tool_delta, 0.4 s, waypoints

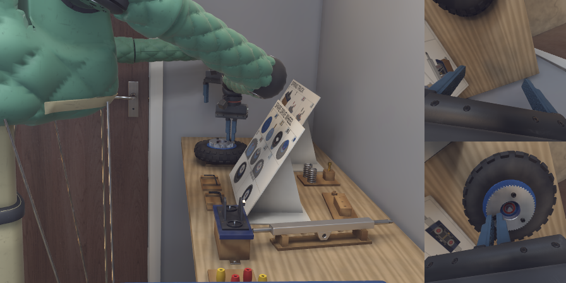R 83 496 2017, 0 100 0, -98 0 20, 7. L 41 410 2248, 0 100 0, -85 0 52, 110. Base. Camera 591, 1 25 97, 100 -3 0

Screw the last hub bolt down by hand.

R500501500500500594493 L500500500 B500500500
